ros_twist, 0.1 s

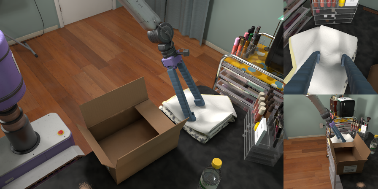R 699 -814 54, 17 -50 -85, -94 -33 1, 90. Camera -23 -1268 949, 46 55 -70, 77 -64 1

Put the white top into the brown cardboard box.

twist: {linear: {x: 0.004, y: -0.003, z: -0.010}, angular: {x: 0.00, y: 0.00, z: 0.00}}
gripper: {position: 0.080}
